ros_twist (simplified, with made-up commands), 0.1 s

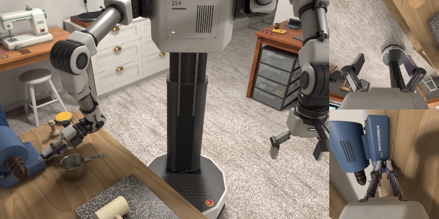R 462 -537 30, 61 -72 -33, -23 24 -94, 10. L 680 247 260, 0 0 -100, 0 -100 0, 96. Camera 1194 -53 743, -83 -4 -56, -5 100 0

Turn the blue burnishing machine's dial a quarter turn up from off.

right_twist: {linear: {x: -0.010, y: 0.009, z: 0.004}, angular: {x: 0.02, y: 0.02, z: 0.00}}
right_gripper: {position: 0.020}
left_twist: {linear: {x: 0.000, y: 0.000, z: 0.000}, angular: {x: 0.00, y: 0.00, z: 0.00}}
left_gripper: {position: 0.096}
